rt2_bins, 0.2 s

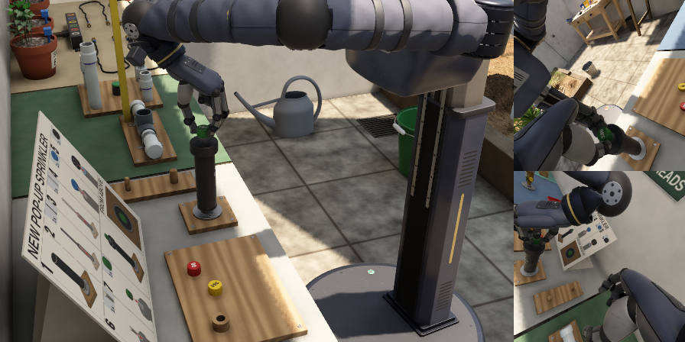R 526 -208 1056, 0 0 -100, 87 50 0, 40, tips 15 9 125, 15 84 125, 7 44 74, -10 40 66, -21 39 59. L 506 16 984, 0 -1 -100, 82 -57 0, 15, tips 17 -30 125, 24 -63 126, 6 -57 125, -11 -43 56, -22 -42 51. Base. Camera 880 1049 1546, -36 -78 -52, -90 43 -1

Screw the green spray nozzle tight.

0 128 128 128 128 128 128 149 128 128 128 128 128 128 128 128 128 128 128 128 128 128 128 128 128 128 129 128 126 255 128 128 128 128 128 128 128 128 128 128 128 128 128 128 128 128 128 128
